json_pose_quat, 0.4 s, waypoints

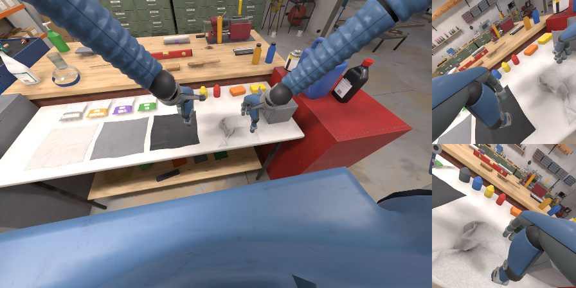R 650 -319 868, 1 0 -100, 100 0 1, 113, tips 26 5 198, 37 144 200, 7 144 199, -22 145 194. L 652 18 953, 2 -1 -100, -99 15 -2, 45, tips 27 -39 198, 37 -111 200, 7 -111 200, -22 -112 193. Camera 93 -17 1474, 57 -11 -81, -19 -98 0
{"right": {"position": [0.650, -0.319, 0.868], "rotation": [0.006, 0.707, 0.707, 0.003], "gripper": 0.113, "thumb": [0.026, 0.005, 0.198], "index": [0.037, 0.144, 0.200], "middle": [0.007, 0.144, 0.199], "ring": [-0.022, 0.145, 0.194]}, "left": {"position": [0.652, 0.018, 0.953], "rotation": [0.003, -0.653, 0.758, -0.009], "gripper": 0.045, "thumb": [0.027, -0.039, 0.198], "index": [0.037, -0.111, 0.200], "middle": [0.007, -0.111, 0.200], "ring": [-0.022, -0.112, 0.193]}}

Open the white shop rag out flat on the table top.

{"right": {"position": [0.649, -0.311, 0.854], "rotation": [0.005, 0.707, 0.707, 0.005], "ring": [-0.022, 0.146, 0.194]}, "left": {"position": [0.657, 0.045, 0.953], "rotation": [0.002, -0.650, 0.760, -0.007], "thumb": [0.027, -0.040, 0.197], "index": [0.037, -0.110, 0.199], "middle": [0.007, -0.111, 0.198]}}
